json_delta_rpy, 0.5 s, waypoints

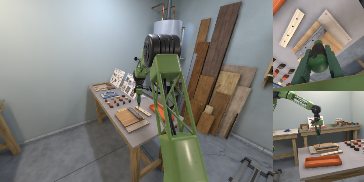R 884 -6 208, 0 0 -100, -98 17 0, 33. Base. Camera 31 177 670, 91 -17 -38, -19 -98 0

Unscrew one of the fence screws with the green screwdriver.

{"arm": {"position": {"x": 0.0, "y": 0.0, "z": -7.0}, "rotation": {"roll": 0.0, "pitch": 0.1, "yaw": 20.4}, "grip": 0.22}, "base": {"forward": 0.1, "left": -0.2, "turn_left": 0.0}}
